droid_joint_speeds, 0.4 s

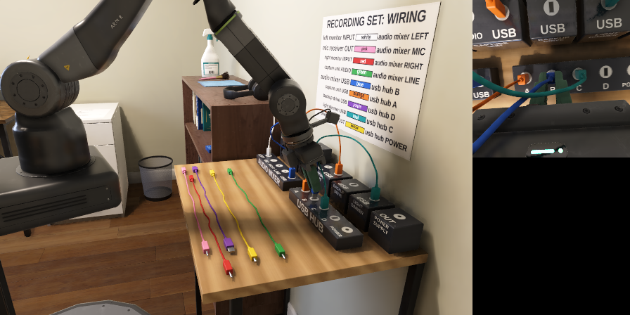R joints 29 56 82 11 21 -20, 570 -337 828, 36 -12 -93, -32 -95 0, 11. Torso joints 478. Base. Camera 19 -835 1153, 52 79 -34, 84 -55 0

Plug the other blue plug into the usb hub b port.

[0.00, 0.04, -0.01, 0.02, -0.03, -0.02, 1.00, 0.000, 0.000, 0.000, 0.000]
